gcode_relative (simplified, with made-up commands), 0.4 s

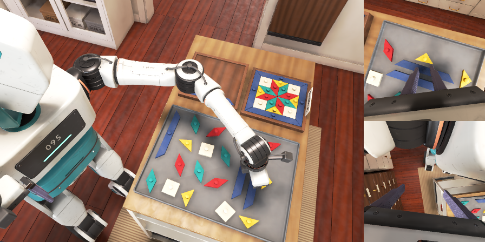R 213 -181 226, 0 0 -100, 0 100 0, 128. L 649 328 39, 19 17 -97, 64 -77 0, 36. Base. Camera 599 -67 936, -28 42 -86, 83 56 1

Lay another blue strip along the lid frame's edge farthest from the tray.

T2 G91 G1 X0.2 Y-0.1 Z-7.7
